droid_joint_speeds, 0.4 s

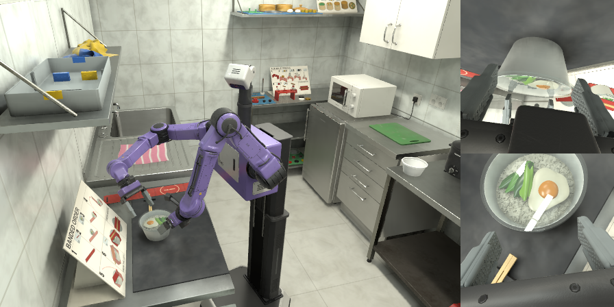R joints 84 40 87 81 101 89 -110, 513 -89 103, -30 58 -76, 89 46 0, 94. L joints 148 -9 6 128 112 -44 42, 437 73 102, 26 -60 -76, 92 40 0, 94. Torso joints 782. Base. Camera 751 1167 986, -43 -79 -44, -88 47 1

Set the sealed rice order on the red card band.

[-0.12, -0.05, 0.00, 0.09, -0.01, -0.22, 0.17, 0.00, -0.24, 0.03, 0.14, -0.18, 0.12, 0.19, -0.22, 0.00, 0.000, 0.000, 0.000, 0.000]
